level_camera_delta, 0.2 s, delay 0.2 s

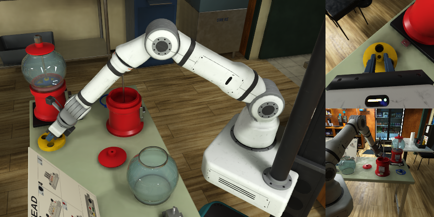R -393 809 893, -59 78 21, 33 0 94, 21. Base. Camera 1685, 2 60 80, 100 -4 0

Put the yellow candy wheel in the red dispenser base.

R501492500500500500479 B500500500
